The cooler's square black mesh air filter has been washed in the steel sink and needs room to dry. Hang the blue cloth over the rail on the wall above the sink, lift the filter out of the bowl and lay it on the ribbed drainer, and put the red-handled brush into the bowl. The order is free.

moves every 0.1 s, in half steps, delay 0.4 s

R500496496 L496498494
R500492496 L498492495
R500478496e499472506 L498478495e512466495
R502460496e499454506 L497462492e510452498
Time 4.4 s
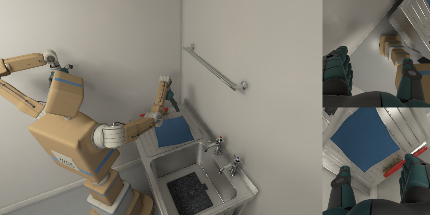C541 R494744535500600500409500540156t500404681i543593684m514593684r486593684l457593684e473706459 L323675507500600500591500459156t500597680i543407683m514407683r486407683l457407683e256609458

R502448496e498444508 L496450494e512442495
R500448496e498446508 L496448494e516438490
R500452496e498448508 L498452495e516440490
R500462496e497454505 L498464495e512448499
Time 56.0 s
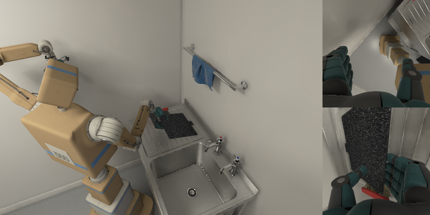C541 R486772520542589516417545468053t500458680i543537683m514537683r486537683l457537683e436731431 L323660507500600500591500458156t500597680i543407683m514407683r486407683l457407683e257593457

R496532495
R498520495
R494514495501500503500
R488512492499500506500
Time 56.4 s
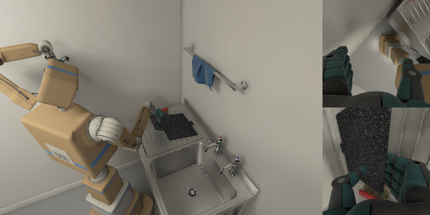C541 R485778520540590515416543468053t500459680i543537683m514537683r486537683l457537683e437731430 L323660507500600500591500459156t500597680i543407683m514407683r486407683l457407683e257593457

R479506489497498510500
R473500486495498513500
R471498487495500515500
R477496488495502513500
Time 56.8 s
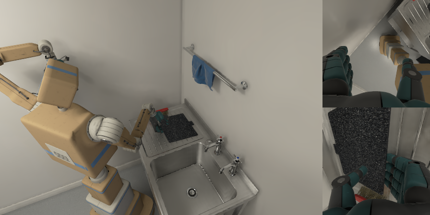C541 R484784520539591515415542468053t500459680i543537683m514537683r486537683l457537683e437731430 L323660507500600500591500459156t500597680i543407683m514407683r486407683l457407683e257593457

R486496493
R496496495498500504500
hold
hold
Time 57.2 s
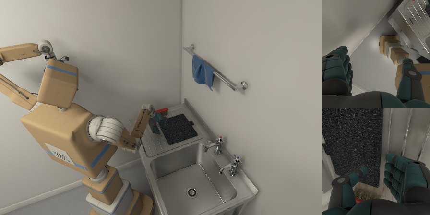C541 R478785517531594512412533466053t500459680i543537683m514537683r486537683l457537683e436731429 L323660507500600500591500458156t500597680i543407683m514407683r486407683l457407683e257593457

hold
hold
R504498497
R505498496
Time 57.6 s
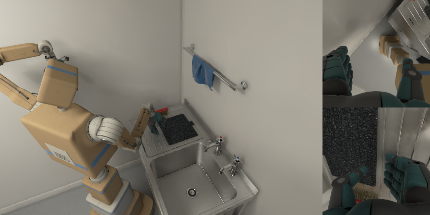C541 R476785517527596510410529466053t500459680i543537683m514537683r486537683l457537683e437731430 L323660507500600500591500459156t500597680i543407683m514407683r486407683l457407683e257593457

hold
hold
hold
R499476497t500495500i500506500m500506500r500506500l500506500
R497452496t500492500i500509500m500509500r500509500l500509500
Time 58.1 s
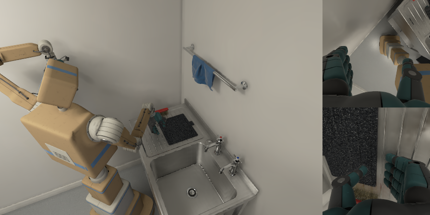C541 R477785517527596510410529466053t500459680i543537683m514537683r486537683l457537683e437731430 L323660507500600500591500459156t500597680i543407683m514407683r486407683l457407683e257593457

R496424498t500492500
R496412500502504501500
R496436512505516503500
R498468526509528505500
R500486531511534505500
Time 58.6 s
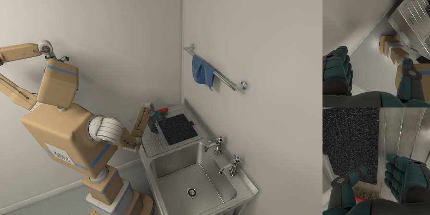C541 R476780516527596510410529466059t500457680i543541683m514541683r486541683l457541683e437731430 L323660507500600500591500459156t500597680i543407683m514407683r486407683l457407683e257593457

R497490532513536505500
R495492531513536505500
R496490529512534506500
R496488529512532506500
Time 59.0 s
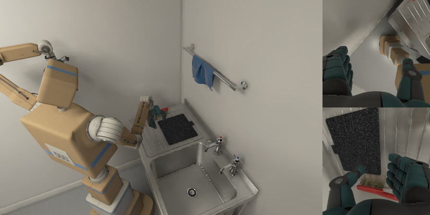C541 R475767519527596511407528478068t500452680i543546683m514546683r486546683l457546683e438728435 L323660507500600500591500458156t500597680i543407683m514407683r486407683l457407683e257593457

R499490529513534505500
R498492530515534505500
R496490529514532507500
R498490530512534506500
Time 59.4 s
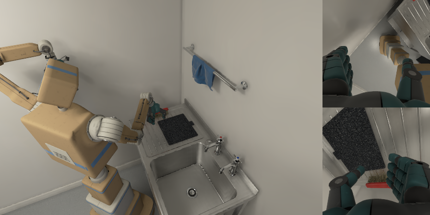C541 R475766527526596513403525507069t500451680i543546683m514546683r486546683l457546683e440725440 L323660507500600500591500459156t500597680i543407683m514407683r486407683l457407683e257593457

R499490529512534506500
R497490528512532506500
R497488528515534505500
R497488528515534505500
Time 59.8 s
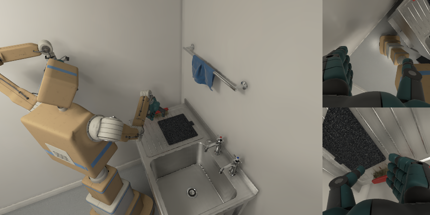C541 R474765535525595515408519534069t500451680i543546683m514546683r486546683l457546683e441721445 L323660507500600500591500458156t500597680i543407683m514407683r486407683l457407683e257593457

R497490528512532506500
R497492528512532506500
R497492528514534507500
R495494527515534505500
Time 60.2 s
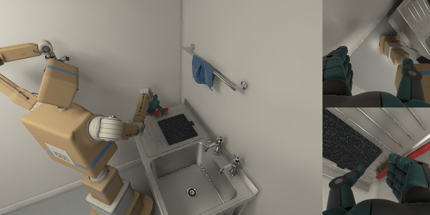C541 R473763542526595518420511560069t500451680i543546683m514546683r486546683l457546683e442717450 L323660507500600500591500459156t500597680i543407683m514407683r486407683l457407683e257593457

R496494525515532505500
R496494525514530507500
R497496523512530506500
R498496517510522503500
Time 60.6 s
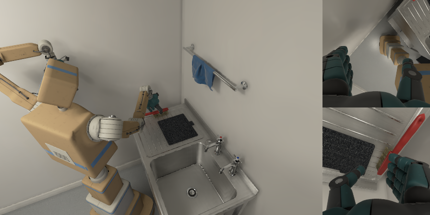C541 R472762549526595520439500579069t500451680i543546683m514546683r486546683l457546683e443712454 L323660507500600500591500458156t500597680i543407683m514407683r486407683l457407683e256593457

R498496508508514502500
R499496502
hold
hold
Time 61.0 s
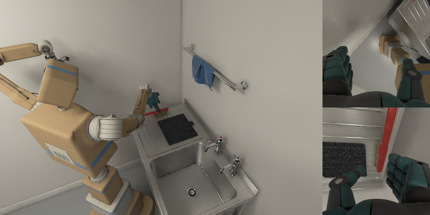C541 R471762556527594522461490591069t500451680i543546683m514546683r486546683l457546683e443708458 L323660507500600500591500459156t500597680i543407683m514407683r486407683l457407683e256593457

hold
R496514498504500502500
R492534503506500501500
R488552505510498498500
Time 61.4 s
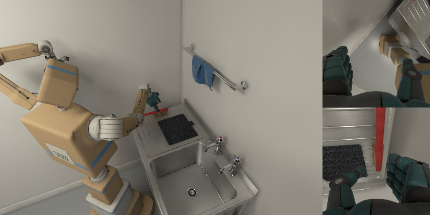C541 R471762558528593524467486593069t500451680i543546683m514546683r486546683l457546683e442707459 L323660507500600500591500458156t500597680i543407683m514407683r486407683l457407683e256593457

R487556509513496500500
R490552506511498501500
R495540504507498499500
R498532504
